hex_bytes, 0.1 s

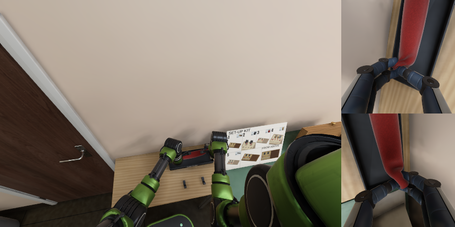R 251 884 437, -8 88 46, -15 -47 87, 0, tips 0 -4 141, 12 9 145, -12 5 144. L 44 884 401, 7 87 49, 24 46 -85, 0, tips 0 2 141, 12 -8 146, -12 -2 143. Base. Camera 1828, 0 75 66, 100 0 0

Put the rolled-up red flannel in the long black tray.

7FB7C885783D80B807FFF8008008008008008008008008007E982A85A7C47EA800FFF800800800800800800800800800800800800
